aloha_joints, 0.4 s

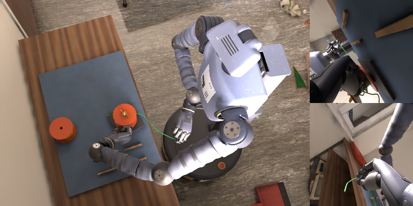R joints 14 26 -89 126 -34 -40 30, 238 130 850, 49 42 -77, 13 83 54, 0, tips 15 40 124, 24 54 125, 6 55 125, -10 41 64, -21 39 58. L joints 59 18 -73 51 -61 100 -23, 486 22 854, -19 -91 -38, 89 -32 31, 0, tips 21 -44 80, 17 -48 124, 6 -43 74, -10 -40 67, -22 -39 60. Torso joints 714. Base. Camera 429 506 2355, -7 -36 -93, -99 15 1
[1.031, 0.306, -1.276, 0.894, -1.065, 1.750, -0.405, 0.00, 0.021, -0.044, 0.080, 0.017, -0.048, 0.124, 0.006, -0.043, 0.074, -0.010, -0.040, 0.067, -0.022, -0.039, 0.060, 0.240, 0.460, -1.546, 2.192, -0.601, -0.695, 0.516, 0.00, 0.015, 0.040, 0.124, 0.024, 0.054, 0.125, 0.006, 0.055, 0.125, -0.010, 0.041, 0.064, -0.021, 0.039, 0.058, 0.714, 0.000, 0.000, 0.000]

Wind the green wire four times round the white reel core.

[1.029, 0.304, -1.277, 0.898, -1.064, 1.747, -0.403, 0.00, 0.021, -0.044, 0.080, 0.015, -0.053, 0.126, 0.006, -0.043, 0.075, -0.010, -0.040, 0.067, -0.022, -0.039, 0.060, 0.228, 0.353, -1.508, 2.121, -0.606, -0.758, 0.513, 0.01, 0.016, 0.042, 0.124, 0.024, 0.054, 0.125, 0.006, 0.053, 0.124, -0.010, 0.041, 0.064, -0.021, 0.040, 0.058, 0.714, 0.000, 0.000, 0.000]
